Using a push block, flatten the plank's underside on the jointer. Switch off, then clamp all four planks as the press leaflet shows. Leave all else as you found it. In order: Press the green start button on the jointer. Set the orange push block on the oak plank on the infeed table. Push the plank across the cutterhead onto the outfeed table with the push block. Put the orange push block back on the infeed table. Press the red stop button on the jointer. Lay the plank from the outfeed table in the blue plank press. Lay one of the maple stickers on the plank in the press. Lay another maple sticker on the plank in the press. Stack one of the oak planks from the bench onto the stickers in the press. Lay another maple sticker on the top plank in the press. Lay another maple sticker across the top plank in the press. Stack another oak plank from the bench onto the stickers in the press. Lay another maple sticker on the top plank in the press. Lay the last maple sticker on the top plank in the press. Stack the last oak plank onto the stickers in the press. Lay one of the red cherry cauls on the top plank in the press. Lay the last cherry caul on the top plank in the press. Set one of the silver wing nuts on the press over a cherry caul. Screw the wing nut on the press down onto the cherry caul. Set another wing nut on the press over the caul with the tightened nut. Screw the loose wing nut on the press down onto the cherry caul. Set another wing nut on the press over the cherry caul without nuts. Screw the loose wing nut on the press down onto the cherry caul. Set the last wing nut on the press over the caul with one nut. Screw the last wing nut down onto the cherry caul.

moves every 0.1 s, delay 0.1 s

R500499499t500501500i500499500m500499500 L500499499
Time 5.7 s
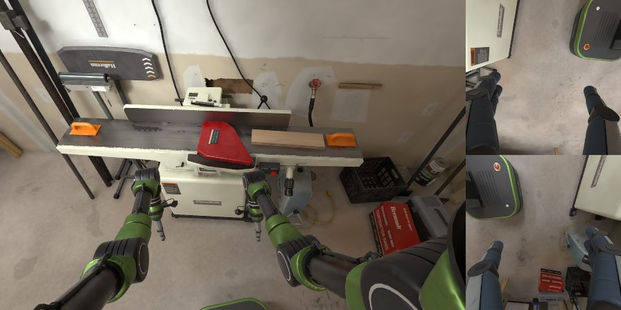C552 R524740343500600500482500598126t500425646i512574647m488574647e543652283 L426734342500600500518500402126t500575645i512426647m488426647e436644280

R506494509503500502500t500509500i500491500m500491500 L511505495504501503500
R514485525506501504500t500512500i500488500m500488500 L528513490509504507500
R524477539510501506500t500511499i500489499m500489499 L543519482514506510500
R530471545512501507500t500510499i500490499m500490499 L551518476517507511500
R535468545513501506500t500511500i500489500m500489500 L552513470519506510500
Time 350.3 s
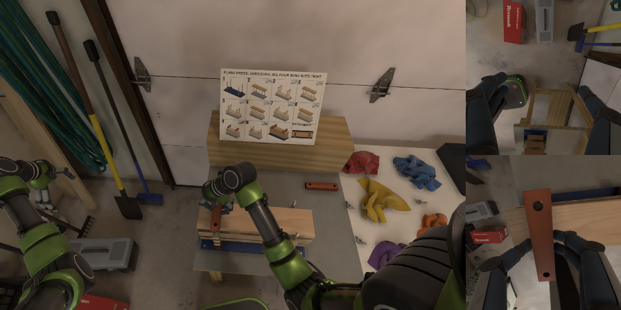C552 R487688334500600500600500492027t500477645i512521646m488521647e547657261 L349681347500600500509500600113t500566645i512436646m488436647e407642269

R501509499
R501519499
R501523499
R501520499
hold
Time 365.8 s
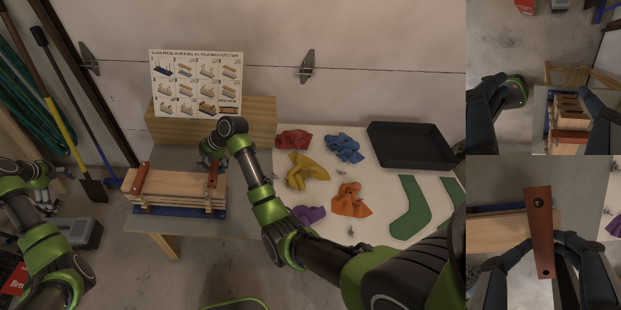C552 R482679371500600500600500493027t500477645i512521647m488521647e533646294 L348681347499600500509500600113t500566645i512436646m488436647e406642270

B495494500
hold
hold
hold
hold
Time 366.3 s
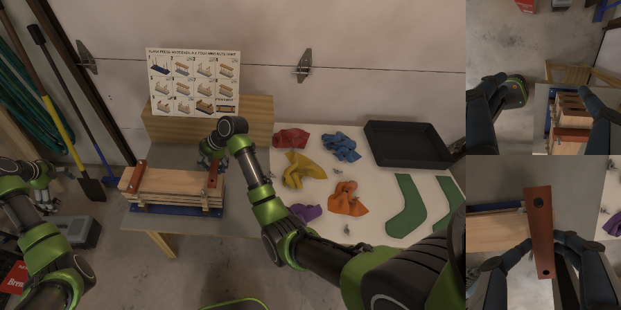C552 R483680371500600500600500493027t500477645i512521647m488521647e536646293 L349682347500600500509500600113t500566645i512436646m488436647e408642268

hold
hold
hold
hold
hold
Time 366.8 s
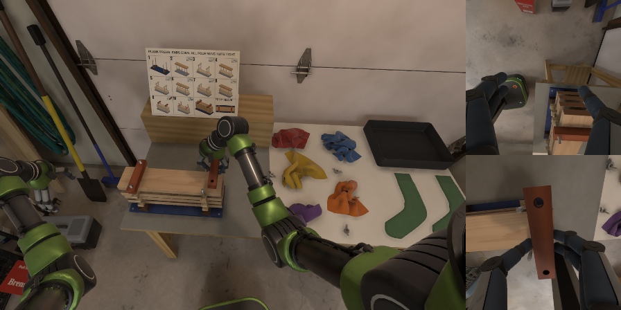C552 R483679371500600500600500493027t500477645i512521647m488521647e534646293 L349681347500600500509500600113t500566645i512436646m488436647e407642269

hold
hold
hold
R502499499
R503500499
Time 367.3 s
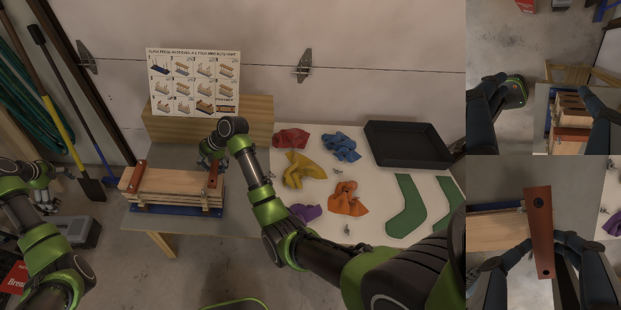C552 R483679371500600500600500493027t500477645i512521647m488521647e535646293 L349681347500600500509500600113t500566645i512436646m488436647e407642269

R505503500
R507504500
hold
hold
hold
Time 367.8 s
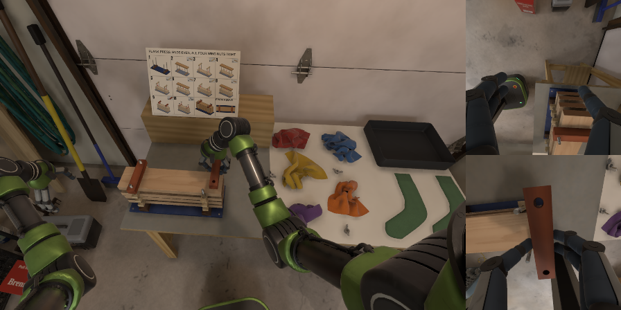C552 R485681371500600500600500493027t500477645i512521647m488521647e535647292 L349681347500600500509500600113t500566645i512436646m488436647e407642269

hold
hold
R490500497
R480501495
R471502493
R469503493
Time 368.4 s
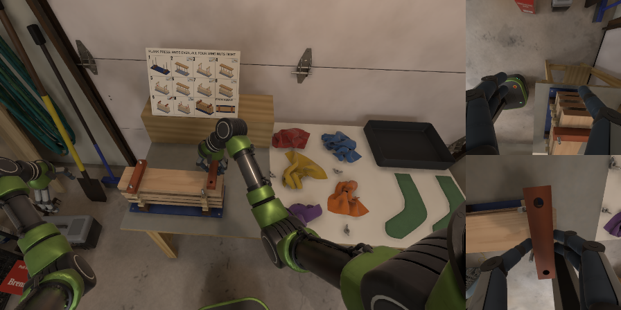C552 R480681370500600500600500493027t500477645i512521647m488521647e533646293 L349681347500600500509500600113t500566645i512436646m488436647e407642269

R477505494
R487507496
R496509498
R500510499
R501511499
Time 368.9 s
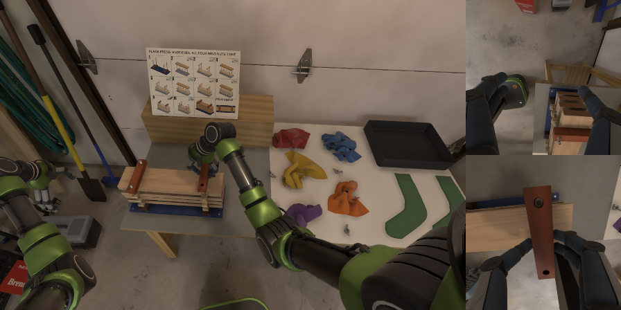C552 R474685369500600500600500493027t500477645i512521647m488521647e531646293 L349681347500600500509500600113t500566645i512436646m488436647e408642269

R501510499
R501507499501500500500
hold
hold
hold
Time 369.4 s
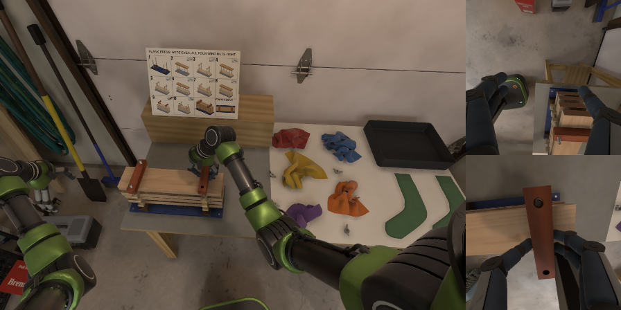C552 R474687369500600500600500493027t500477645i512521647m488521647e531646292 L349682347500600500509500600113t500566645i512436646m488436647e408642269

hold
R502510499
R502519499
R502523499
R501520499
R501512499
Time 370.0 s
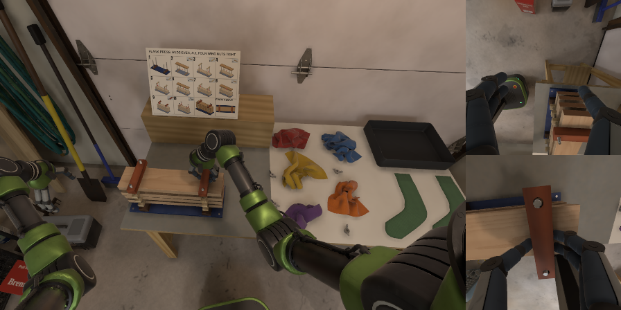C552 R474693369500600500600500493027t500477645i512521647m488521647e532647291 L349682347500600500509500600113t500566645i512436646m488436647e408642269

R502506499
hold
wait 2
Rt500506498i500495498m500494498
Rt500499500i500499500m500499500
Rt500499500i500502500m500502500
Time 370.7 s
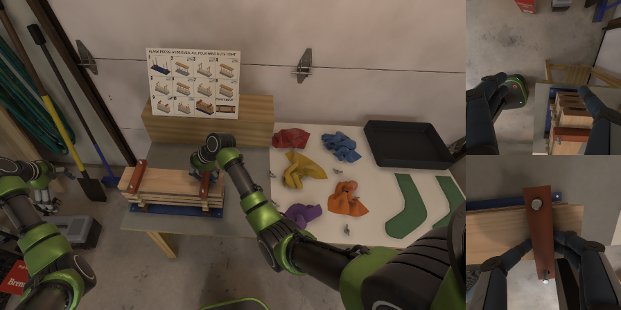C552 R474695369500600500600500493028t500476645i512521646m488521647e532647291 L349682347500600500509500600113t500566645i512436646m488436647e408642269

R501499499t500498500i500503500m500503500
Rt500497500i500504500m500504500
Rt500494500i500507500m500508500
hold
Rt500497500m500504500
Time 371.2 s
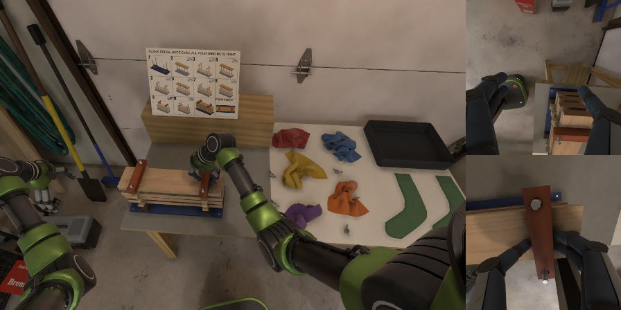C552 R474695369500600500600500493042t500470646i512528647m488529647e532647291 L349682347500600500509500600113t500566645i512436646m488436647e408642269

hold
hold
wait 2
R501491499
R501476499
R501461499
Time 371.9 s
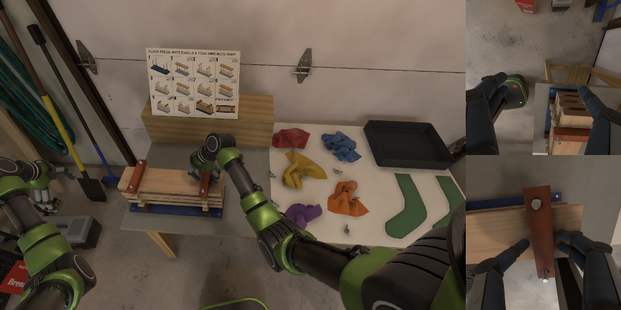C552 R474693369500600501600500493044t500469646i512530647m488530647e532647291 L349681347500600500509500600113t500566645i512436646m488436647e407642269

R501453499
R501458499
R502472499
hold
hold
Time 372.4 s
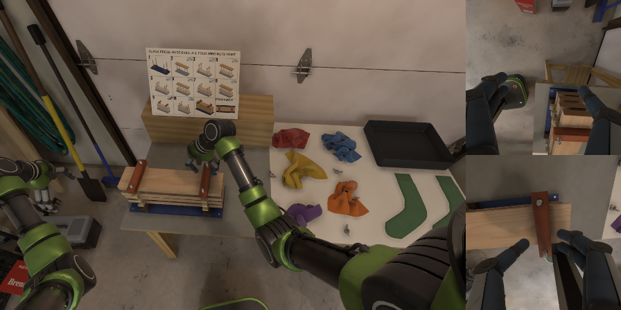C552 R474679369500600501600500493044t500469646i512530647m488530647e531645293 L349682347500600500509500600113t500566645i512436646m488436647e408642269

R501498499
hold
hold
B500498497
B500490486
B500480471
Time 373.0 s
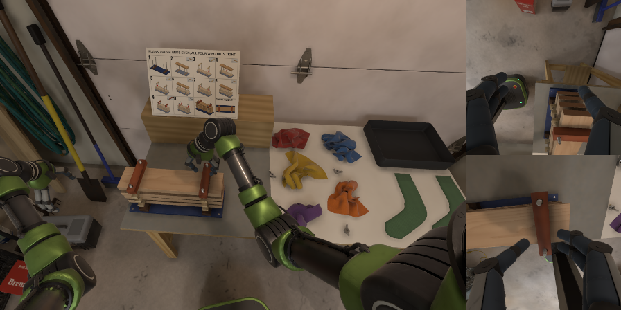C552 R474679369501600501600500493044t500469646i512530647m488530647e533645293 L349682347500600500509500600113t500566645i512436646m488436647e410642270

B500470457
B499461445
B499454436
B498450430
B498449427
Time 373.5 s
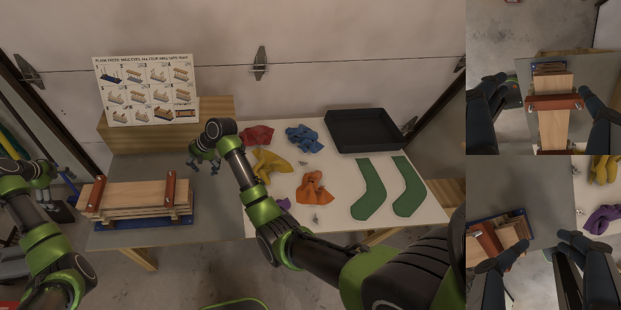C552 R475679369500600500600500493044t500469646i512530647m488530647e536645292 L350681347500600500509500600113t500566645i512436646m488436647e413642271

B498449427
B498453431
B498458439
B499465449
B500473461
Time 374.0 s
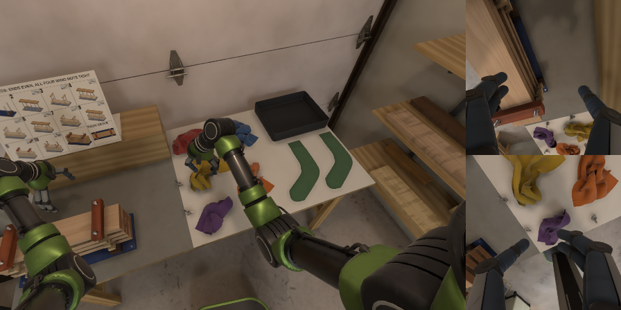C552 R473679368500600500600500493044t500469646i512530647m488530647e532645292 L348681346500600500509500600113t500566645i512436646m488436647e409642270

B500483476
B500494491
hold
hold
hold
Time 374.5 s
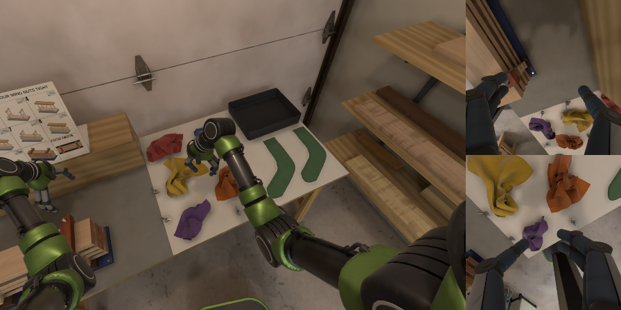C552 R473679369500600501600500493044t500469646i512530647m488530647e530645293 L348681346500600500509500600113t500566645i512436646m488436647e407642268

hold
hold
hold
hold
hold
